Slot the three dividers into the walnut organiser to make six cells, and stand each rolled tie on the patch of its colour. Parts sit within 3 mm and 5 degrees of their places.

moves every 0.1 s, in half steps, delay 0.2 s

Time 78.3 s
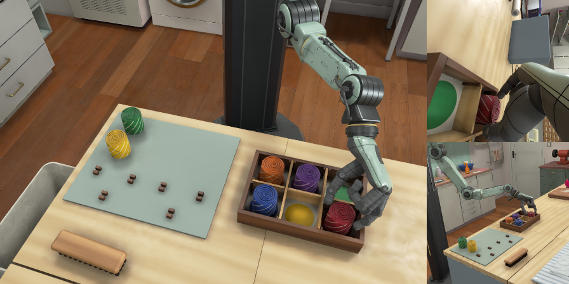C550 R563684354446572456564501423041t520514649i519597650m508552583r486549574e551646483

R439454526500506500500
R419474535500508500500m499500501
R406488540500508500500
R403496541500508500500m500500501
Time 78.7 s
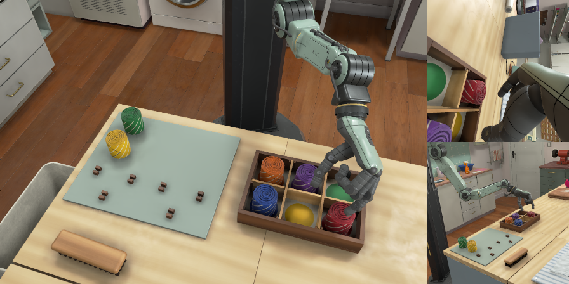C550 R553673358445572457562500421047t519511649i519601650m508552589r486549579e548648486

R402500542500510500500
R402502542502510501500
R403500541501508503500
R403500541499508502500
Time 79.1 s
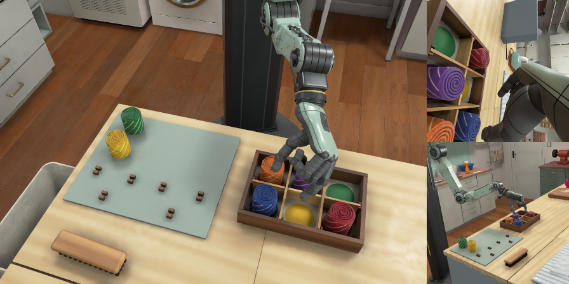C550 R531672368443572461557500418047t519511649i519601650m508552590r486549579e541652494

R402502542500510500500
R401500541502510501500
R402500542502510501500
R402500542500508500500
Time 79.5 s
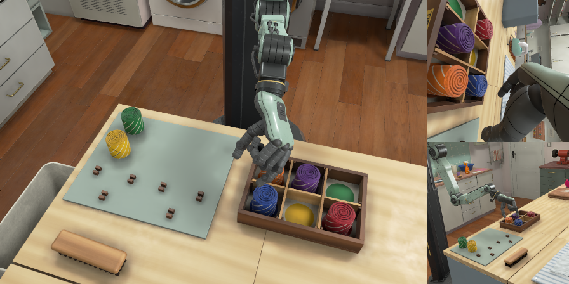C550 R509672377441572464552500414047t519511649i519601650m508552590r486549579e535655502

R403500541499508502500
R403500541499510502500
R402500542500510500500
R402500542502508501500
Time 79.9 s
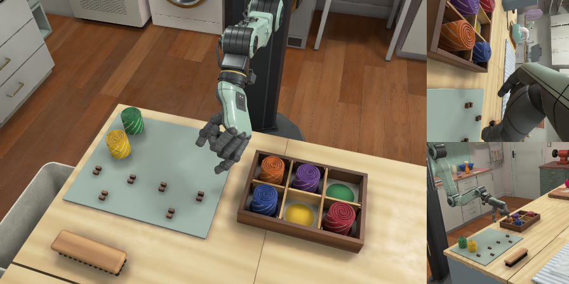C550 R487672387439572468546500411047t519511649i519601650m508552590r486549579e531656507

R402500542502508501500
R403500541500510500500
R403500541499510502500
R405500541501508503500
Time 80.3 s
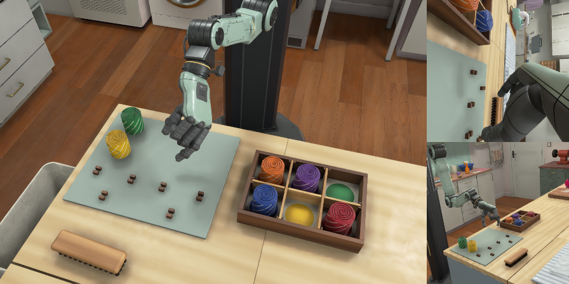C550 R465672396437572472541500409047t519511649i519601650m508552590r486549579e526656509

R405500541502508501500
R408502540500508500500
R416506538500508500500
R426508531500508500500
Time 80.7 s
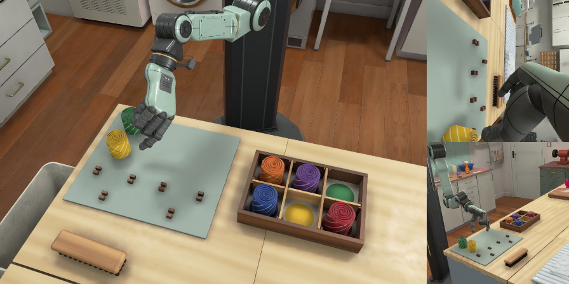C550 R443672406435572476535500406047t519511649i519601650m508552590r486549579e520655509

R447514524
R467516513499504502500
R486510507
hold
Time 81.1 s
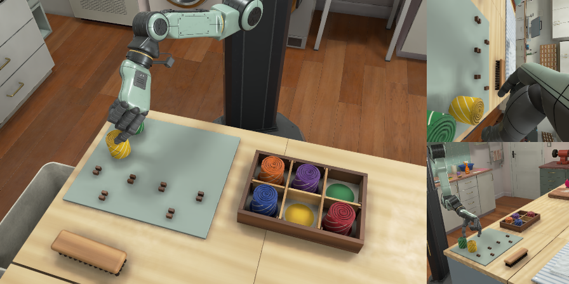C550 R429675412435572478531499405047t519511649i519601650m508552590r486549579e514653509

R502500501502500501500
hold
hold
R500512500
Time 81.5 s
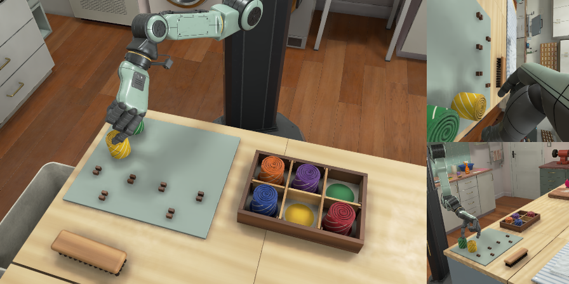C550 R428676413434572479530500405047t519511649i519601650m508552590r486549579e514653509

R500526500t500502500i500498500
R500534500t500505500i500495500
R500536500t500505500
R500532500t500505500i501495500
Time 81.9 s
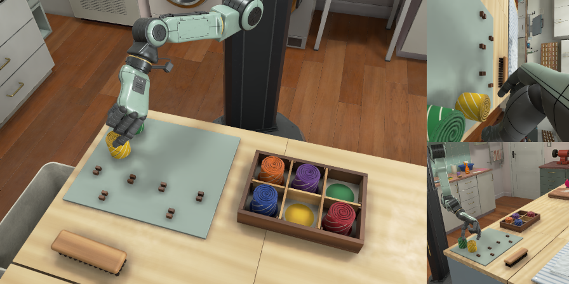C550 R428680413434572479530500405046t519511649i519600650m508552590r486549579e514654509

R502526501t500504500i501495500
R502514501t500504500i500495500
Rt500504500i500495500
R500500500t500504500i500495500
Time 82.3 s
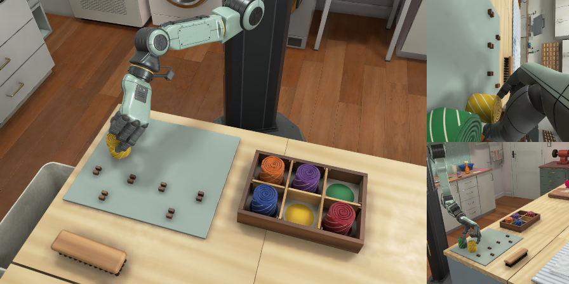C550 R428686413434572479530500405036t520517649i520593650m508552590r486549579e515654510

Rt501500500i500499500
Rt501506499i501494499m500500499r500500499
Rt501512498i502489498m500499496r500500496
Rt501515498i502485498
Rm500500496r500500497
R500498500t500516498i501485498m500500496r500500497
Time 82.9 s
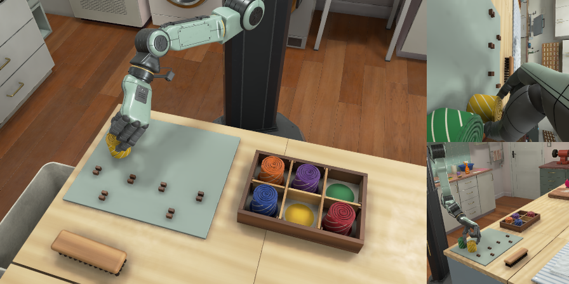C550 R428686413434572479530500405031t520520648i520590650m508552587r486549577e515654510

R500484500m500500496r500500497
R500466500t501516498m500500496r500501497
R505444498i502485497m500500496r500501497
R512428493
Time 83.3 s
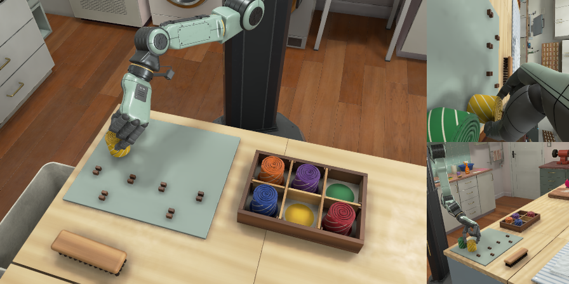C550 R428684413434572479530500405031t519521649i519589650m508552582r486549573e515654510

R532428484500498500500m500500497r500501497
R553438476500496500500
R571458467500496500500m500501498r500501498
R582474462500496500500
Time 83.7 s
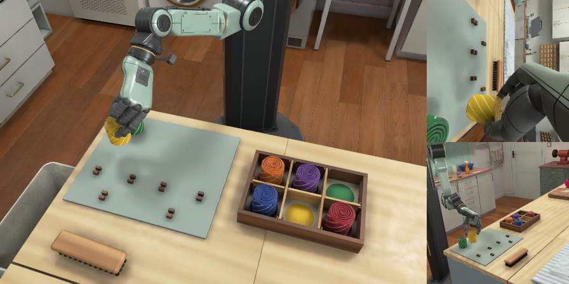C550 R433669410434572478531500405031t519520649i520589650m508552578r486550569e514653508

R590488461500494500500
R593496458500494500500m500502499r500501499
R593500458500494500500
R593500458498494499500
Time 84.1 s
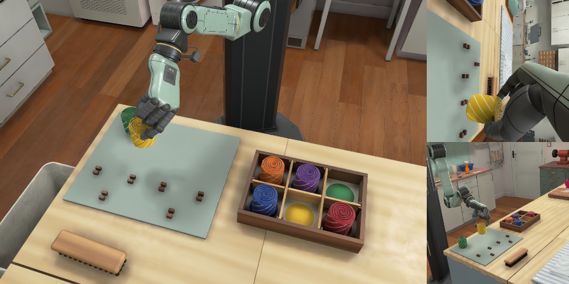C550 R452664402435572476535500406032t519520649i520589650m508553577r486551568e520654507

R593500458499494497500
R592500460501494498500
R590500459500494500500
R591500457500494500500
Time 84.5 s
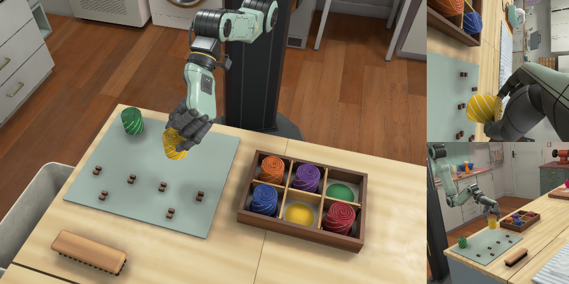C550 R473664392436572473538500408032t519520649i520589650m508554576r486552567e526655506

R593500458498494499500
R593500458498494499500
R593500458500494500500
R593498458500494500500
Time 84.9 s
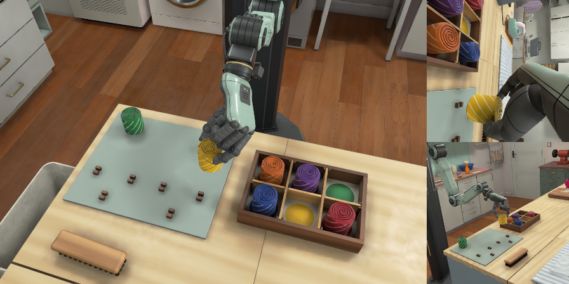C550 R493664383437572471542500409032t519520649i520589650m508554576r486552567e531655503

R592500460501494498500
R592500460499494497500
R590502459498494499500
R588502460500494500500
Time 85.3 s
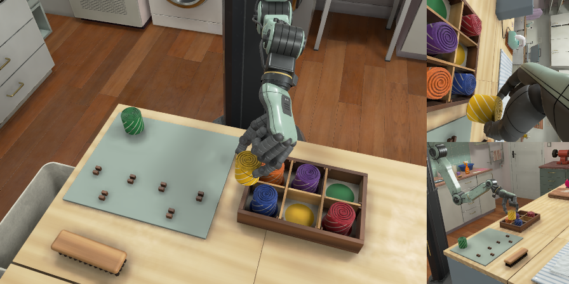C550 R514664373438572469546500411032t519520649i520589650m508554576r486552567e536653497

R584506462500494500500
R576514465498494499500
R561528474
R547536480501496498500
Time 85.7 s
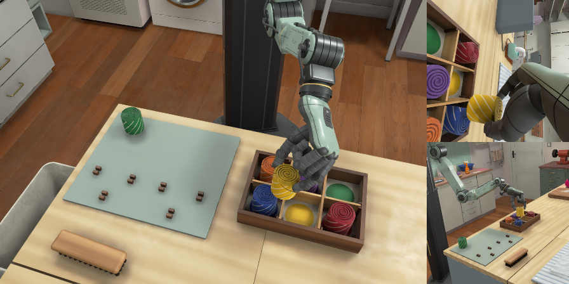C550 R534666364439572466549500413032t519520649i520589650m508554576r486552567e542650490

R525538490
R508532497498498499500
R500520500
hold
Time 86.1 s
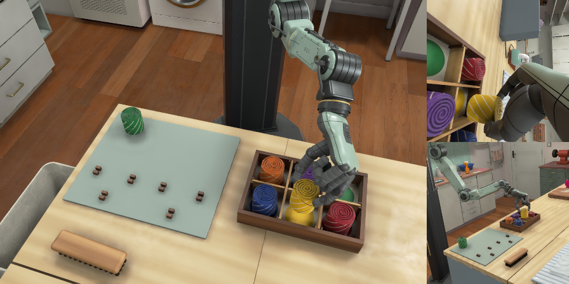C550 R542673360440572465551501414032t519520649i520589650m508554576r486552567e546649487

hold
hold
R502512501
R502528501
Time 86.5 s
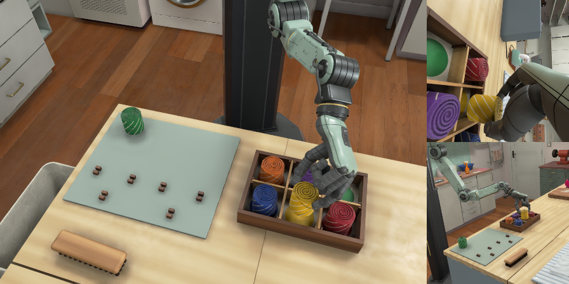C550 R542675360440572464551500414032t519520649i520589650m508554576r486552567e545649488

R502542501
R500546500
R500538500
R500524500t501512498i501489498
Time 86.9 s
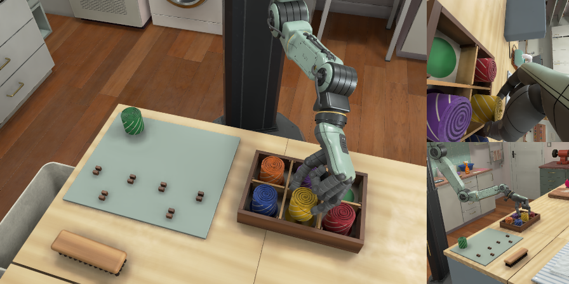C550 R543682360440572464551500414032t519520649i520589650m508554576r486552567e545649489

R502510501t500504500i500496500
Rt500499500i500501500
hold
Rt500499500
